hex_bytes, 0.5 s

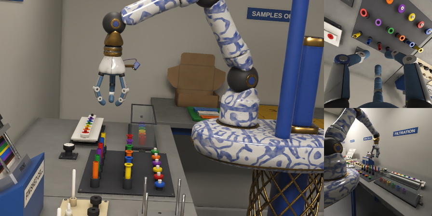R -147 295 1432, 1 100 0, 5 0 -100, 40, tips 0 -31 146, 23 13 146, -23 14 146. Base. Camera 512, 2 21 98, 100 -7 0

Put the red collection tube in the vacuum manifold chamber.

6D08ACAC3800800800BB280083881B84E8258267C082A826800800800
